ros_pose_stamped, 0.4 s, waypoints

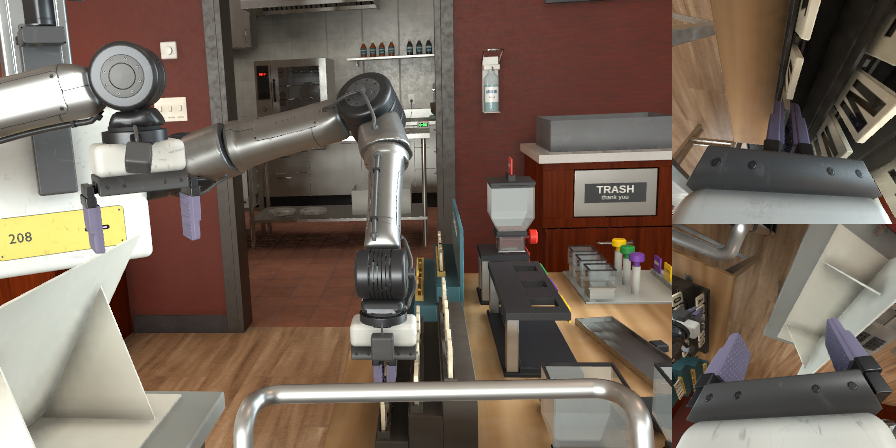R 552 45 357, 0 0 -100, 0 -100 0, 94. L 494 389 67, 0 0 -100, 57 82 0, 5. Base. Camera 1329 -110 508, -87 45 -19, 46 88 -5
right_pose: {position: {x: 0.5519, y: 0.0454, z: 0.3574}, orientation: {x: -1.000, y: 0.000, z: 0.000, w: 0.000}}
right_gripper: {position: 0.0940}
left_pose: {position: {x: 0.4937, y: 0.3885, z: 0.0668}, orientation: {x: -0.298, y: -0.955, z: 0.000, w: 0.001}}
left_gripper: {position: 0.0052}
base: {forward: 0.0000, left: 0.0000, turn_left: 0.000}

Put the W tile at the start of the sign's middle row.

right_pose: {position: {x: 0.5520, y: 0.0454, z: 0.3575}, orientation: {x: -1.000, y: 0.000, z: 0.000, w: 0.000}}
left_pose: {position: {x: 0.4857, y: 0.3834, z: 0.1108}, orientation: {x: -0.298, y: -0.955, z: -0.001, w: 0.001}}
left_gripper: {position: 0.0000}
